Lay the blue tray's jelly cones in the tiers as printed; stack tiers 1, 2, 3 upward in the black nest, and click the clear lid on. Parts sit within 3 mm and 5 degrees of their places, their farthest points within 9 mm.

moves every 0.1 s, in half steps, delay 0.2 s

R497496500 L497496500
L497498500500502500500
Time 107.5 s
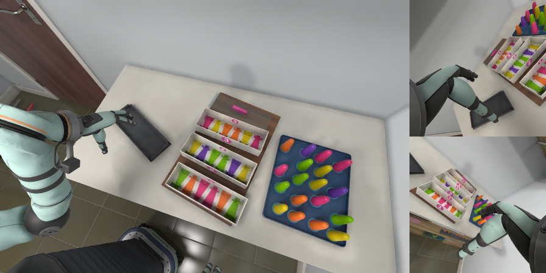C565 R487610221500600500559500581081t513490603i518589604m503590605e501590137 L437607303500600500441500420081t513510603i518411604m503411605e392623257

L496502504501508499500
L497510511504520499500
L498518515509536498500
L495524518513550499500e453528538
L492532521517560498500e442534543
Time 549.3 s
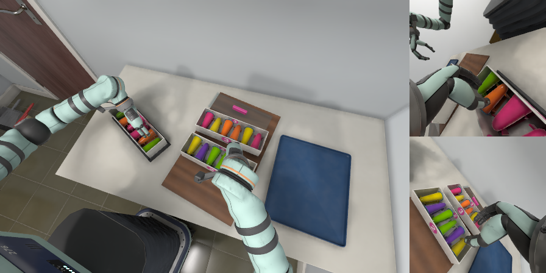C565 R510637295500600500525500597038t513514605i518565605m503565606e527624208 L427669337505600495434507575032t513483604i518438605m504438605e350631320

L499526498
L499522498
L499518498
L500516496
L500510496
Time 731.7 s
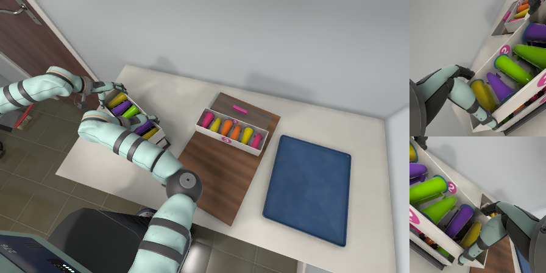C565 R434653331501600500572499569081t509484601i518590603m504589604e478616271 L399652367500600500428500431081t509517600i518411603m503412605e315608319

R496500498 L497500499
R499498498500502500500 L499498498
hold
hold
hold
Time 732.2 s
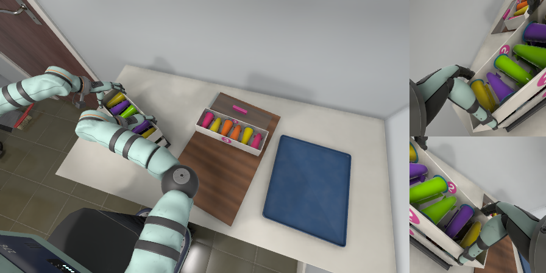C565 R432654332501600500573499569081t509484601i518590603m504589604e477614272 L398654368500600500427500432081t509517600i518411603m503412605e315609319

hold
R502496496 L502494496
R504496495 L506494494
hold
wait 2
R500496496 L501496494
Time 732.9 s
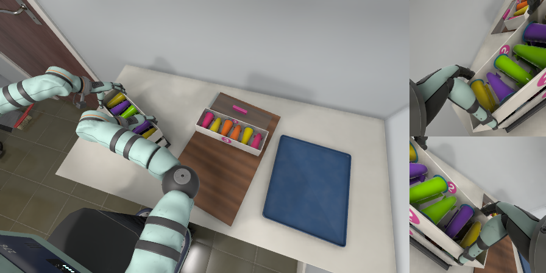C565 R433654331500600500573499569081t509484601i518590603m504589604e477615272 L398654368500600500427500432081t509517600i518411603m503412605e315609319

R500498496 L502498496
R501504497 L502502496
R501508497498500501500 L502508496498500501500
R500510496 L502510496
R500510496 L502510496498502501500
R500510496500502500500 L502510496
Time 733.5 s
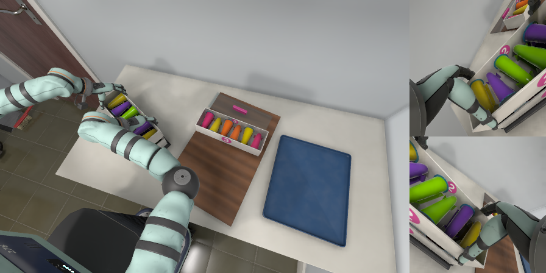C565 R433657331500600499573500569081t509484601i518590603m503589604e477616272 L399656368499600499427499432081t508517600i518411603m503412605e315610319

R501508497 L500510496
R501506497 L500506496
R501506497 L502504496
R501504497 L502504496
R501502497 L502502496
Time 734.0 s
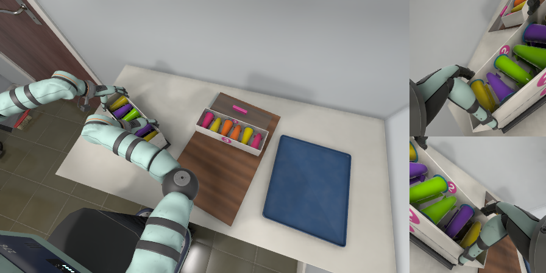C565 R433660331500600499573501568081t508484601i518590603m504589604e476618271 L398660368499600499427499432081t509517600i518411603m503412605e316612319

R501500497500500500500
L501496494
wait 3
R502500496t500509503i500491503m500492501 L502498496t500490503i500508502m500507501
Rt500499500i500500501m500500501 L502496496t500499500i500500501m500500501
Ri500501499m500501500 Lt500501499i500499499m500499500
R501500497t500499499i500500499m500501500 Lt500502499i500500499m500499500
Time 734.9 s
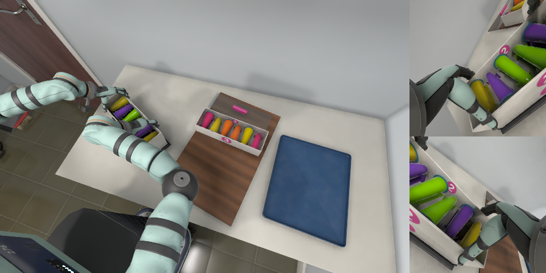C565 R433661331500600499573500568081t509483600i518592603m504590604e476618271 L398661368499600499427499432081t508517600i518409603m503410605e316612319

Rt500500499i500500499m500502499 Lt500503499i500500499m500498499
Rt500499499i500503498m500503499 Lt499502498i500497498m500497499
Rt500496497i500507494m500509495 Lt502504497i501493494m500491495
R500498496t501497498i500508492m500507496 Li501491492
R500488496t503500499 L501488497t503500500m501495497
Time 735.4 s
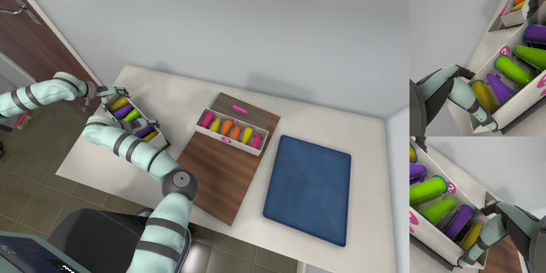C565 R433661331500600500573500568081t509480598i518596601m504594603e476618271 L399660368499600499427499432081t508521598i517405602m503406603e316612319

R500476496t503501500i500501499m500501499 L501476497t504498501i500498498
R502464496t503502501i500498503 L501464497i500502503
R502456496 L501456497t501498501
R501462497i500497502 L500460496t500499500
R501472497e503472508 L501470497
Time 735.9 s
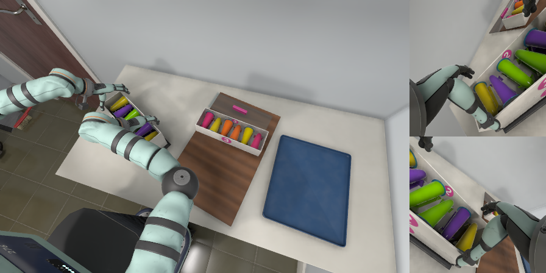C565 R433654331500600499573501568081t512480598i518600598m504599600e477615272 L399654368499600499426499432081t513520598i518401598m504401600e316609319

R501482497e504472507 L501482497
Re500482504
hold
L501496497
hold
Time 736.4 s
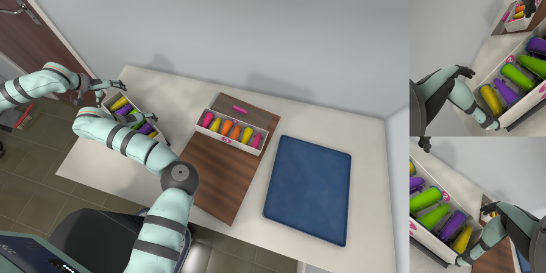C565 R433651331500600499573501568081t513481598i518598599m504599600e478609273 L399650368499600499426498432081t512520598i518402599m504401600e315607320

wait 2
Lt500498502i500503502m500501501
Lt502495503i500506503m500504502
Lt502492504i500508504m500507504
Lt500492504i500507504m500508504
hold
Lt499497501i500502501
